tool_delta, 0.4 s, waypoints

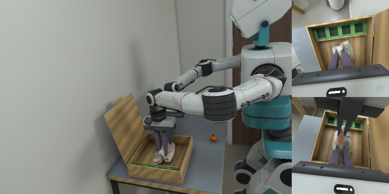R 27 547 855, -21 82 -53, -93 -1 36, 14. L 0 550 782, 0 100 0, -93 0 36, 13. Base. Camera 609, -5 34 94, 99 14 0

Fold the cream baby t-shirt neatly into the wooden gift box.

R500500500500500500503 L500500500500500500507 B500500500
